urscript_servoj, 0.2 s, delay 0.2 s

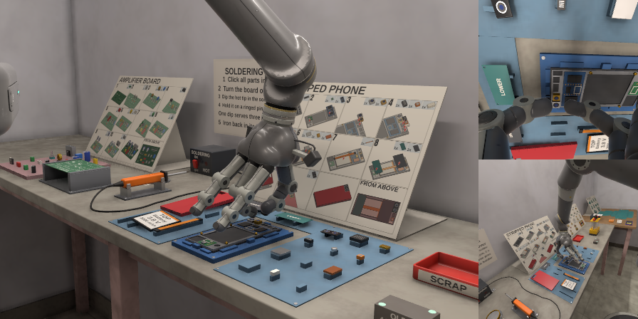R joints -43 59 -39 100 43 61 113, 557 166 32, -14 14 -98, -92 -38 8, 15, tips 0 -20 158, 30 121 161, 0 18 160, -30 124 157. Torso joints 830. Base. Camera 204 -671 308, 35 92 -19, 94 -35 0
servoj([-0.7499, 1.0380, -0.6760, 1.7457, 0.7460, 1.0687, 1.9688])
rq_move(229)
set_thumb([0.000, -0.020, 0.158])
set_index([0.030, 0.121, 0.161])
set_middle([0.000, 0.018, 0.160])
set_ring([-0.030, 0.124, 0.157])
set_torso([0.830])
set_base([0.000, 0.000, 0.0000])

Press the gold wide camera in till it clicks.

servoj([-0.8718, 1.0244, -0.7049, 1.7793, 0.6756, 0.9135, 2.1829])
rq_move(226)
set_thumb([0.000, -0.022, 0.158])
set_index([0.030, 0.125, 0.157])
set_middle([0.000, 0.019, 0.160])
set_ring([-0.030, 0.124, 0.158])
set_torso([0.831])
set_base([0.000, 0.000, 0.0001])
